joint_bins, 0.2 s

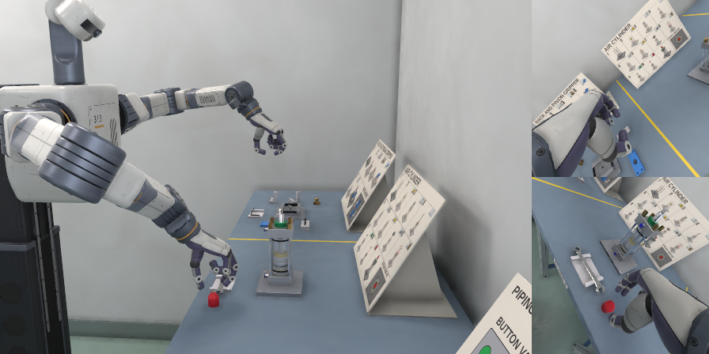R joints 88 49 -124 131 24 -52 80, 413 -120 58, 0 -1 -100, 86 51 0, 42, tips 15 19 125, 24 75 126, 7 75 126, -10 40 66, -21 39 59. L joints 121 84 -113 117 81 -61 26, 501 370 271, 0 -1 -100, -98 17 0, 14, tips 18 -26 107, 18 -68 108, 6 -43 74, -10 -41 66, -21 -39 60. Torso joints 713. Base. Camera 644 -1139 517, -10 97 -20, 99 10 -1

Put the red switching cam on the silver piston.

122 128 128 125 121 130 130 111 128 128 128 128 128 128 128 128 128 128 128 128 128 128 128 128 128 128 128 128 128 128 38 128 128 128 128 128 128 128 128 128 128 128 128 128 128 128 128 128 128 128
